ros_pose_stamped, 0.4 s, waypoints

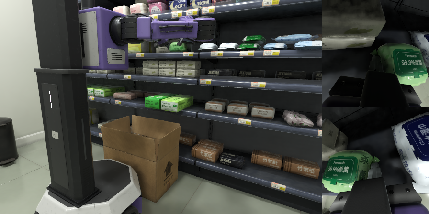R 637 -263 952, 75 17 -64, 5 -98 -20, 0. L 664 -123 952, 64 -42 -64, -39 -90 20, 0. Camera -588 -780 862, 83 50 -23, 52 -85 1
right_pose: {position: {x: 0.6373, y: -0.2630, z: 0.9522}, orientation: {x: -0.905, y: 0.021, z: -0.413, w: 0.101}}
right_gripper: {position: 0.0000}
left_pose: {position: {x: 0.6637, y: -0.1226, z: 0.9523}, orientation: {x: 0.894, y: -0.142, z: 0.388, w: 0.173}}
left_gripper: {position: 0.0000}

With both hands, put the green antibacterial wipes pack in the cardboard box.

right_pose: {position: {x: 0.6062, y: -0.2513, z: 0.9698}, orientation: {x: -0.905, y: 0.009, z: -0.409, w: 0.119}}
left_pose: {position: {x: 0.6263, y: -0.1324, z: 0.9696}, orientation: {x: 0.895, y: -0.139, z: 0.382, w: 0.184}}
